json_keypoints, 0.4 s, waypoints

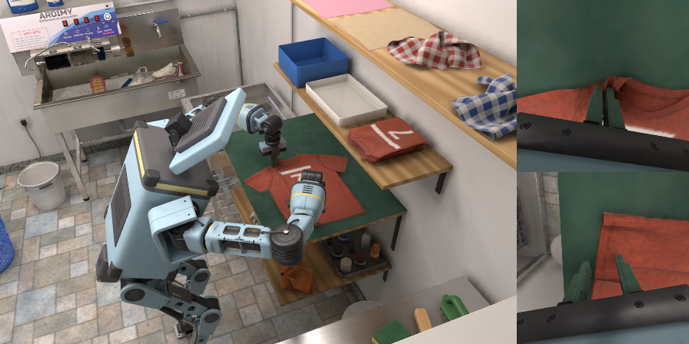R 526 -192 918, -1 3 -100, -35 94 3, 37. L 529 204 899, 1 -1 -100, 100 0 1, 4. Base. Camera 45 -1214 2092, 21 74 -64, 95 -32 -5
{"right": {"points": [527.2, -196.1, 1038.2, 535.6, -219.0, 917.3, 515.6, -165.6, 919.2]}, "left": {"points": [528.5, 205.3, 1019.4, 541.3, 204.3, 899.5, 517.3, 204.4, 899.4]}, "base": [0.0, 0.0, 0.000]}

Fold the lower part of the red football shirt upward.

{"right": {"points": [527.7, -197.6, 1037.9, 528.6, -220.6, 916.9, 524.2, -165.2, 919.2]}, "left": {"points": [528.5, 205.5, 1018.5, 542.1, 204.5, 898.5, 515.9, 204.6, 898.4]}}
